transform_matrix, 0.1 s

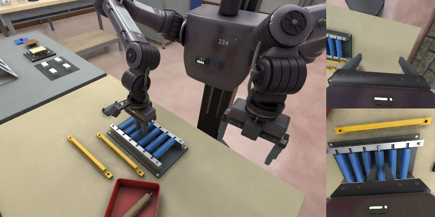R 472 -86 53, -1 0 -100, -12 -99 0, 21. L 451 242 185, 0 0 -100, 0 100 0, 110. Base. Camera 808 245 570, -61 -43 -66, -58 81 1
right matrix: 0.993 -0.121 -0.015 0.472 -0.120 -0.993 0.005 -0.086 -0.015 -0.003 -1.000 0.053; gripper: 0.021
left matrix: -1.000 0.000 -0.002 0.451 0.000 1.000 -0.001 0.242 0.002 -0.001 -1.000 0.185; gripper: 0.110
base: 0.000 0.000 0.000

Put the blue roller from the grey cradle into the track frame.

right matrix: 0.993 -0.121 -0.014 0.472 -0.120 -0.993 0.005 -0.086 -0.015 -0.003 -1.000 0.049; gripper: 0.000
